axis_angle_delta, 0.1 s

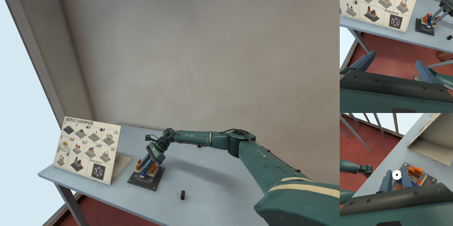R 533 -120 899, 0 75 -66, 100 1 0, 23. L 439 270 981, 51 -52 -69, -71 -71 0, 110. Base. Camera 111 -44 1360, 81 -44 -39, -48 -88 0

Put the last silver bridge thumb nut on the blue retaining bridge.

right position: 0.0 0.0 -0.6; gripper: 0.0
left position: 0.0 0.0 0.0
base: 0.0 0.0 0.0
